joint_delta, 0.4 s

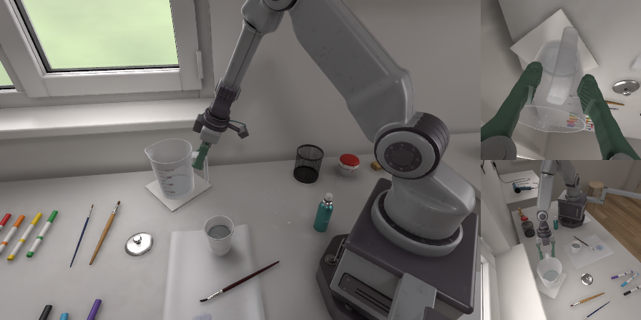R joints 4 47 105 56 14 -91, 494 6 133, 34 18 -92, -54 84 -4, 45. Camera 53 392 560, 49 -63 -61, -79 -61 0

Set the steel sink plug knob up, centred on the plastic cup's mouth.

R502487504470506530500
